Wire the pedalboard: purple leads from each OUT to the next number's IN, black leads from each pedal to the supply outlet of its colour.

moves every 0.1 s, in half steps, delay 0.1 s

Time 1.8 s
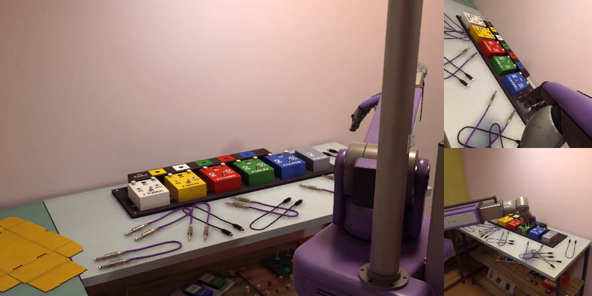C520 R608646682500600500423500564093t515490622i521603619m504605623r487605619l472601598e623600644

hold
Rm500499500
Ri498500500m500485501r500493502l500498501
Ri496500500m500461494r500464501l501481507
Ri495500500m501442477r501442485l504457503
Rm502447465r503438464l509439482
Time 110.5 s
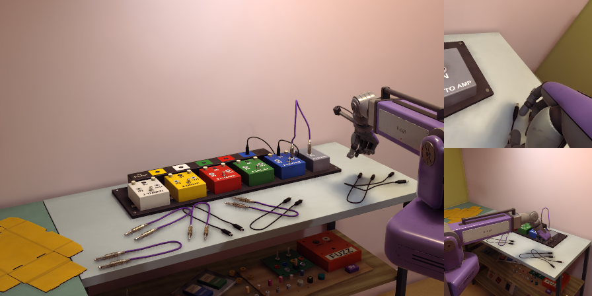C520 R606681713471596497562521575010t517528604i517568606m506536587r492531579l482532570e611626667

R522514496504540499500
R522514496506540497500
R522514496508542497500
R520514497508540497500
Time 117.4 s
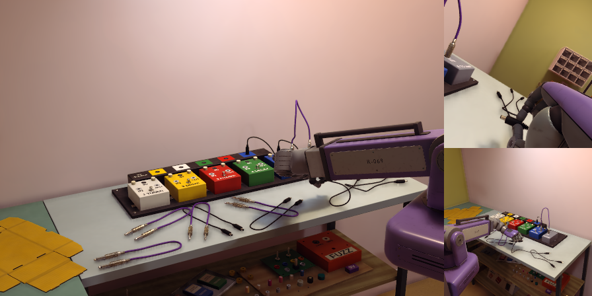C520 R573687681532586539575452544000t517537605i519556603m507532570r492528564l483531556e557650631

R429494464488480480500
R427496466488480480500
R427496466490478479500
R427494466490478479500
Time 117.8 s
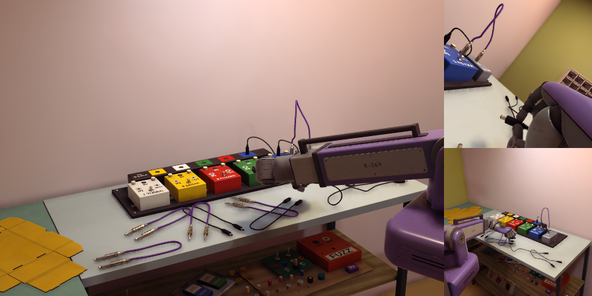C520 R558686674540584538560445558000t517537605i519556603m507532570r492528564l483531556e545652623

R427494466488478480500
R427494466488478480500
R427496466488480480500t503516489i503486489
R429496466490480479500t503518488i504484488
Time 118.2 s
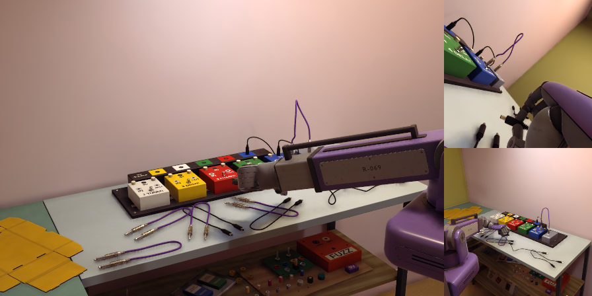C520 R543685666546580538542443570000t517537605i519556603m507532570r492528564l483531556e533653615

R427496468490478479500t503515490i503486490
R427494468489478482500t503514491i503488491
R425494469488478480500t502512492i502489492
R426492474488478480500t502510494i502491494r500500498
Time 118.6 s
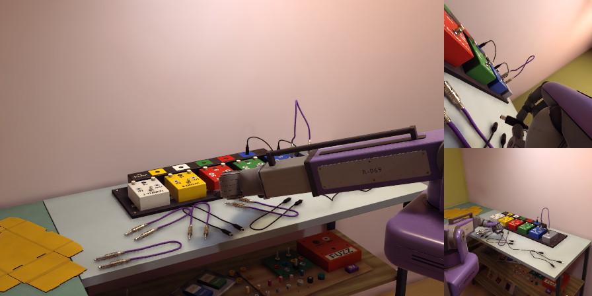C520 R528684660552576540522443579000t517537605i519556603m507532570r492528564l483531556e522653608

R425492481488478480500t502508495i502492495
R427490487490480479500
R426486495490480479500
R433484510490478479500
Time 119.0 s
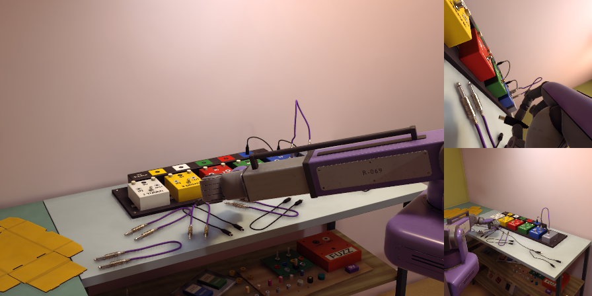C520 R515682657557571542504447585000t517537605i522556603m507532570r492528564l483531556e513653604

R439482525488478480500
R448480540488478480500t502510493i499491493
R454478551489478482500t502512492i499489492
R464478561491478481500t502514491i500488491
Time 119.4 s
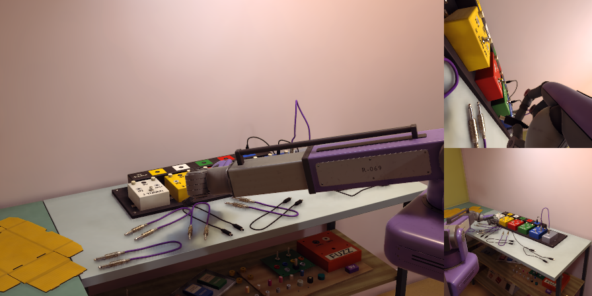C520 R503679662561565545484455588000t517537605i521556603m507532570r492528564l483531556e504651607

R471480566490478479500t503515490i502486490
R478480573490478479500t503517488i502485489
R485480578490478479500i503484488
R490482579490476479500
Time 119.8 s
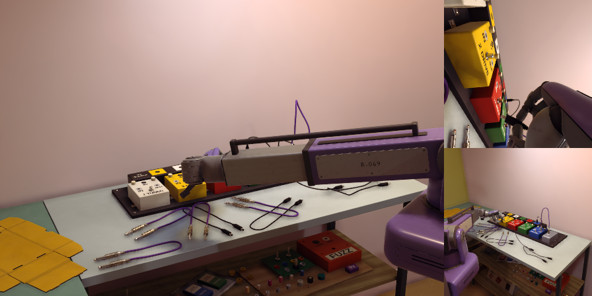C520 R496674678563559550463466587000t517537605i520556603m507532570r492528564l483531556e500646620

R492486579490476479500
R492490581491478481500
R492492581491478481500
R492498579490478479500
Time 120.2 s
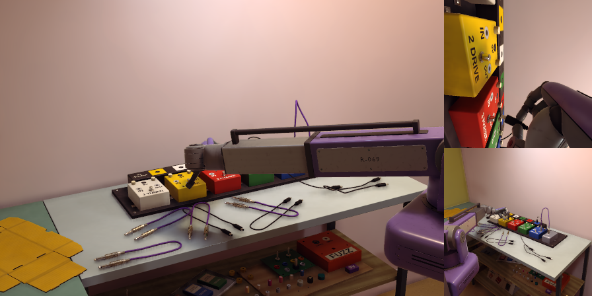C520 R493672694564553556446479582000t517537605i520556603m507532570r492528564l483531556e501644633

R492504579488478480500
R491510577488478480500
R495514574491480481500
R495514564493482485500
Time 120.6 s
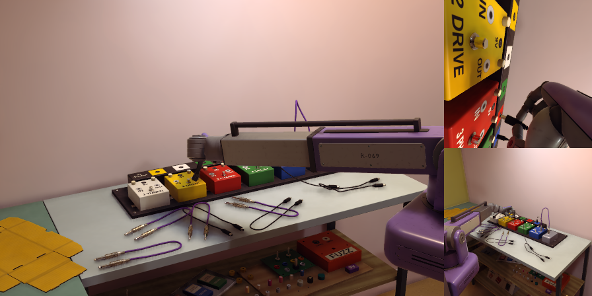C520 R491674709563548561433494574000t517537605i520556603m507532570r492528564l483531556e501644647

R496510547494486489500
R501504526
Rt503513491i502488492
R502498500500498500500t502508494i501493495l501500500
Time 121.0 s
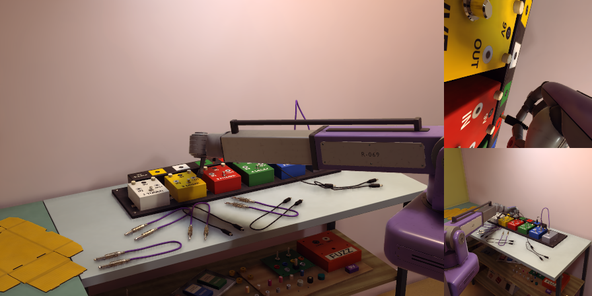C520 R490675716562547563428500570000t517537605i520556603m507532570r492528564l483531556e501644653

Rt502508495
hold
Rl500500501
R504498499
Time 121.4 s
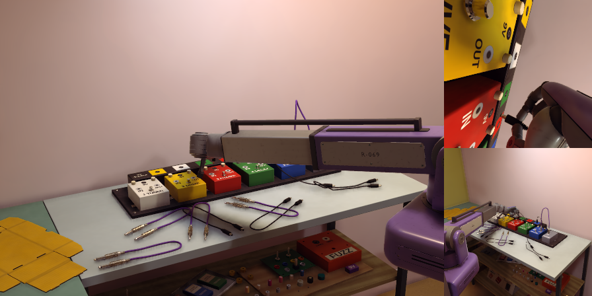C520 R490675716561547564428500569000t517537605i519556603m507532570r492528564l483531556e501644653

hold
R506498499
hold
hold
hold
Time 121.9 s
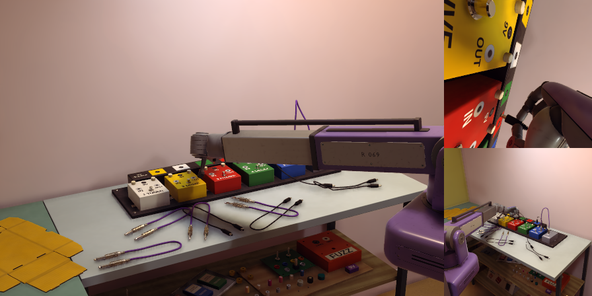C520 R490676716561547564428500569000t517537605i519556603m507532570r492528564l483531556e502645652

R502502502498498498500
R502508502493496495500
R502512502493496493500
R502512502495496495500
R502510502
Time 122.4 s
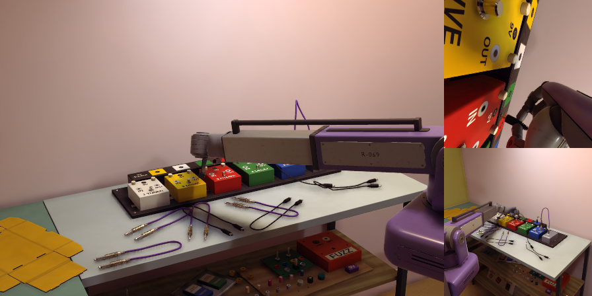C520 R490677716561547564426505568000t517537605i519556603m507532570r492528564l483531556e502645653

R502510500
R502508498
R500508498
hold
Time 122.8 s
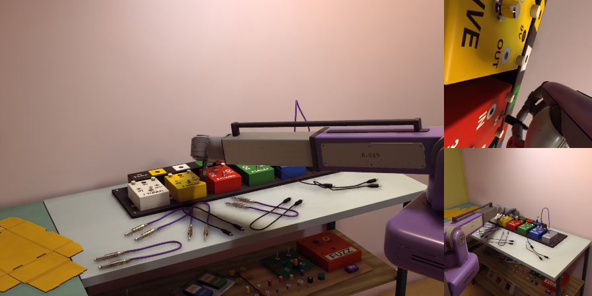C520 R490680716561547564426506567000t517537605i519556603m507532570r492528564l483531556e502647653

Rt501509495i502491495
Rt501511493i502489493
Rt502512492i502488492
R504500499t502514491i501486491
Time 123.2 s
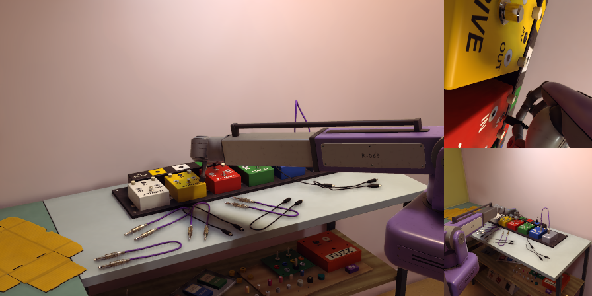C520 R490680716561547564426506567000t517537604i521556603m507532570r492528564l483531556e502647653

Rt503516489i502485489
Rt503517488i502484488
hold
Rt503515489i503485489
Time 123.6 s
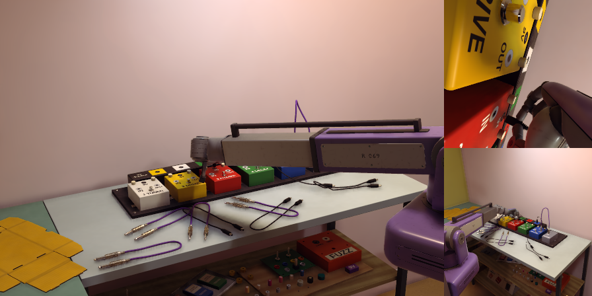C520 R490681716561547564426506567000t517537604i520556603m507532570r492528564l483531556e502647653

R502504500t503517488i503484488
R504510501t503519486i504482486
R504514501t504521484i505480484
R504518501
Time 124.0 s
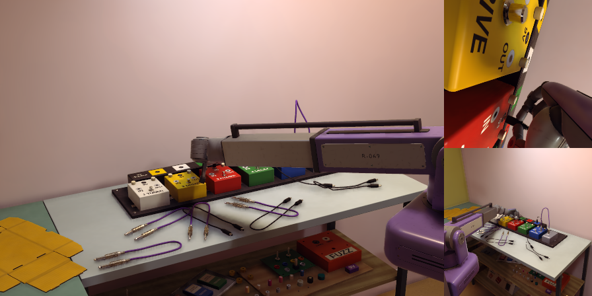C520 R490681716561547564426506567000t516537604i519556603m507532570r492528564l483531556e502648654

R504520501
R504522501i505481484
R504518501
hold
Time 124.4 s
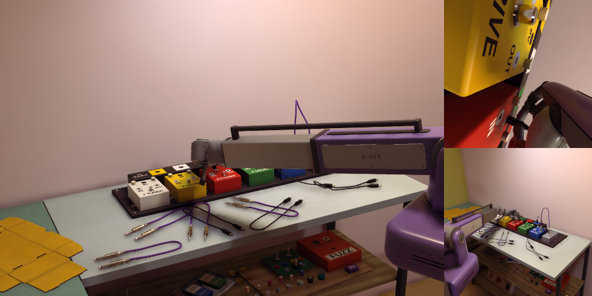C520 R490683716561547564426505567000t515538604i519556603m507532570r492528564l483531556e501650654

hold
R504508501
R502498500t504517489i504485489
Rt501506497i501494497r500500499
R502498500t499500500i500501500r500501500
Rt500499499r499500500
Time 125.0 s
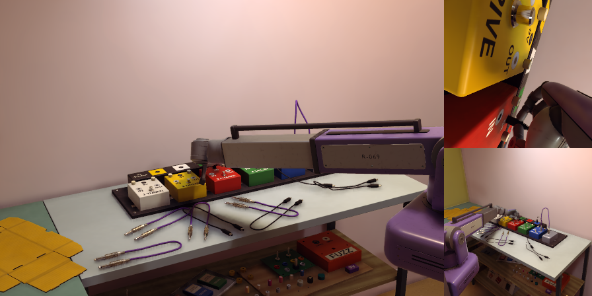C520 R490682716561547564426506567000t515537605i519557603m507532570r492528564l483531556e502649653

Rt500499499i500501500r500500499
Rt500499499i500501500r500500499
Rt500496501i499503501
Rt500493500i499508502m500500504r500500503l500499504
Rt501493500i498509502m500501507l500500505
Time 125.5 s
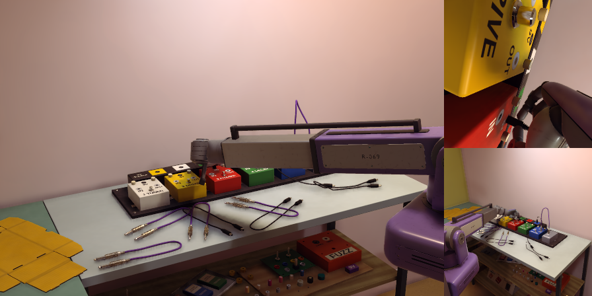C520 R490683716561547564426506567000t515533605i519561604m507532570r492528564l483531557e502649653

Rt502497499i499506501m500500509r499501509l500501509
R504496499500500502500t502500499i500501500m500503510r499501506l500501506
R507494503499502506500m500502506l500500506
R509492505496504511500t501501500m500502504r500501503l500500505
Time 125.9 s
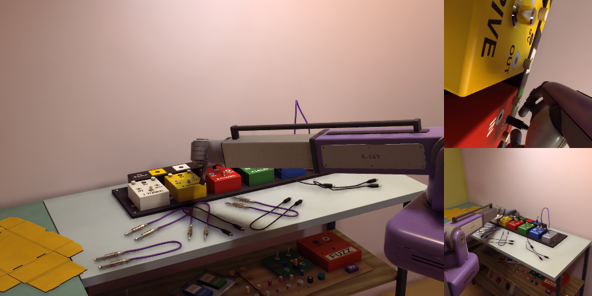C520 R490682716561548563426505567006t517530604i518566605m507534581r492529573l482531565e502649654

R509492506497506515500m499501503r500501503
R509492506497504515500m499501503r500501503l500501503
R507494503498502511500m499501503r500501503l500501502
Rm500502504l500501502
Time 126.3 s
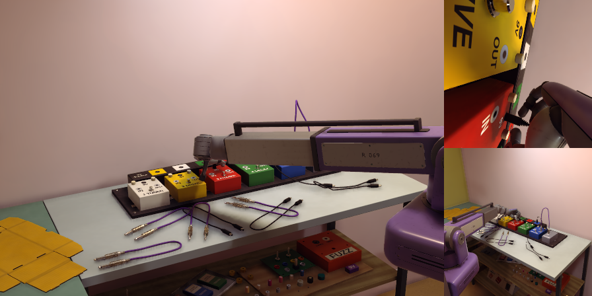C520 R491682717558555561428500569005t518530604i518566605m506535584r492531577l482531569e504647655

Rm500502504l500501502
Rm500502504
hold
R502498502m500502503
R502502502
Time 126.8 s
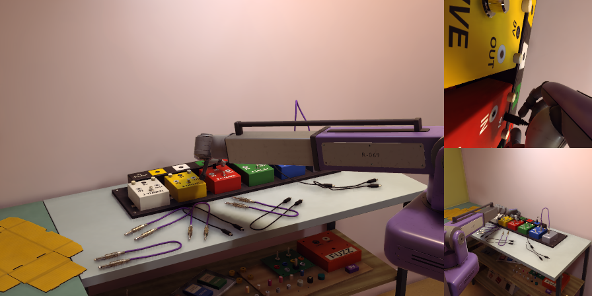C520 R491682717558555561428500569006t518530604i518566605m506536587r492531578l482532570e504646655

R503504504t500502500i500498500m500501501
R502504502t500505500i501495499
R502502502500500498500m500500501
Ri501495499
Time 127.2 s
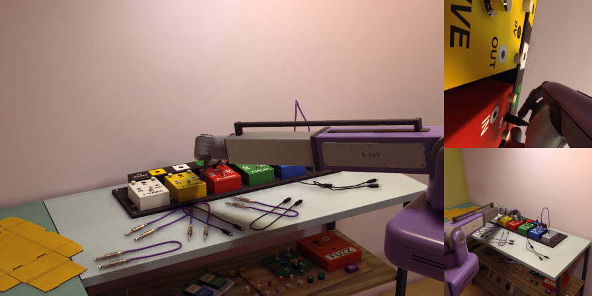C520 R491682717558555561428500569000t518534604i519562604m507536586r492531578l482532570e504647655

Ri500495499
Rt500501500
Rt501504497i501494497m500500501r500500499l501500500
Rt502514491i504485490m500499497r500499496l501500497
Rt503523484i505478482m500498496l502499496
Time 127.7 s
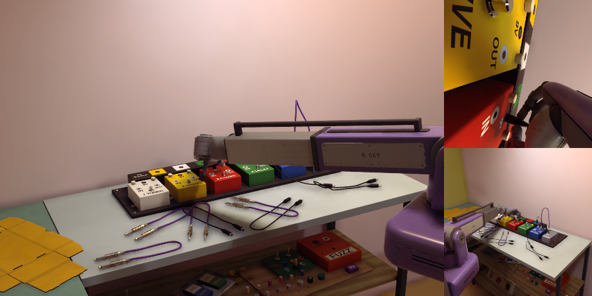C520 R491682717558554561428500569000t518535604i519559604m507535585r492531578l482532570e504647655

Rt503523484i506478481m500498496r500499496
R502502500t503523484m500498496r500499496l502499496
R502504498m500499496r500499496l501499496
R501510496t503523484m500499496r500499496
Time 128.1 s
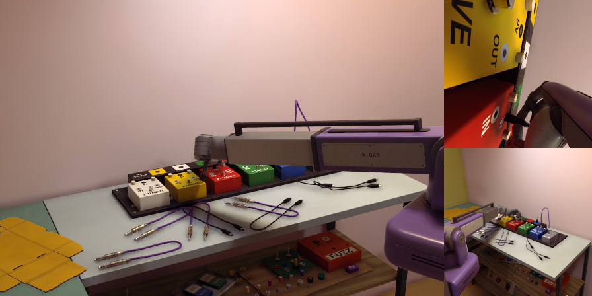C520 R491682717558554561428500569000t518537603i519557603m507534580r492530573l483531565e504647656

R502514498m500499496r500499496l501499496
R502518498500500500500m500499496r500499496
Rm500499496r500499496l501500497
Rm500499496r500499496
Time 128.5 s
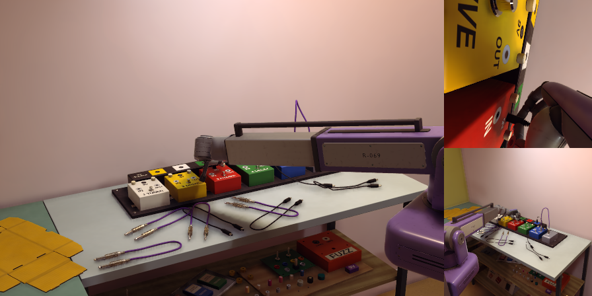C520 R491683717558555561428499569000t516538602i519557603m507533575r492529569l484530560e504648655

hold
Ri506478481m500500497r500500497l500501499
Rt505522485
R500508500t504518488i504481485m500501501r499500499l500501501
R500500500t502506496i501493495m500500506r499500503l501499504
R502496500t501494500i499506501m500503509r499502509l500500507
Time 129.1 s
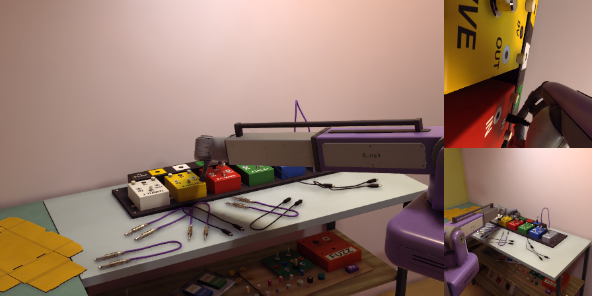C520 R491683717558555560428499569000t517538603i519558603m507532572r492528566l483531558e504648655

Rt500491502i499510502m499503513l499502511
R500498500t500489503i498510502
Rt501492502i499507501m499503508r500501503
R502496502t501497500i500502500m500502504r500501502
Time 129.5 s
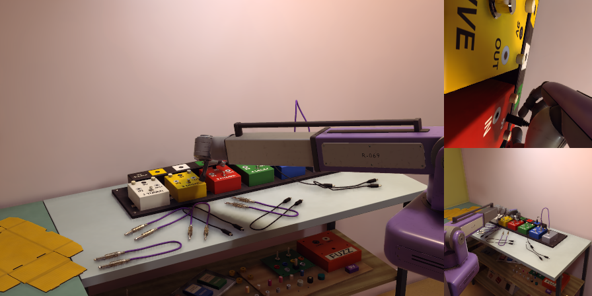C520 R491683717558555561428500569005t517530604i518566605m506534583r491530575l482532567e504647655

R504496501m500502505r500501502
R495488493t500501499i500499500m500502504l500500502
R482478479m500502504
R484462468496496499500
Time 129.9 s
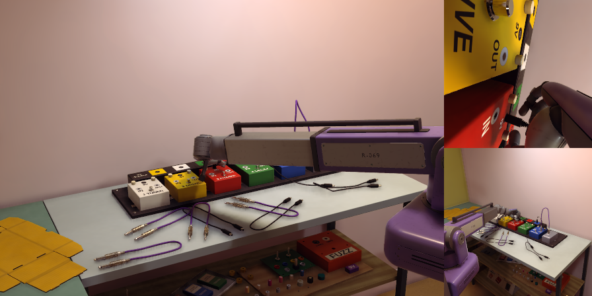C520 R490682716558554561428500569010t518527604i518569605m506536587r491531578l482532570e503647654

R500452467491490495500m500500499
R528446475486482490500m500499498
R554450484479476485500
R572462493477474484500
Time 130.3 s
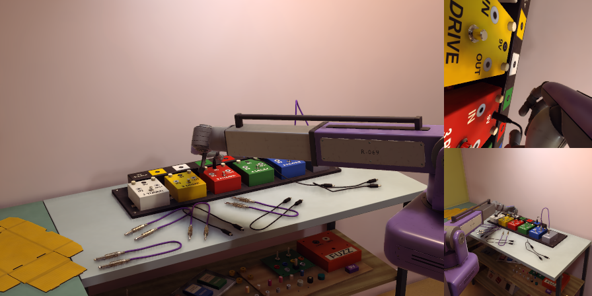C520 R490673711556555562423506564010t518528604i518568605m506537588r491531578l482532570e505637650

R577472497475472484500
R574480495477472484500
R574486495477472484500
R574490495476472482500
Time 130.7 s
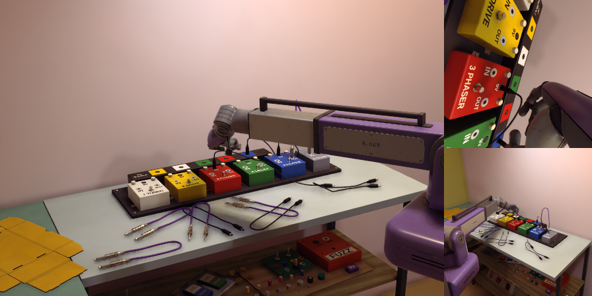C520 R505667709550560563414527543010t518528604i518568605m506536587r491531578l482532570e527625653

R574492495474472482500
R574492495474472482500
R573492497475472484500
R573494497475472484500
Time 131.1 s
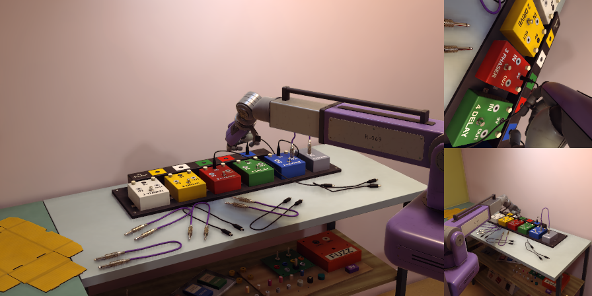C520 R520666708545565562412543520010t518528604i518568605m506536587r491531578l482532570e541618658

R574496495476472482500
R574496495476472482500
R572498495476472482500
R573500497475472484500
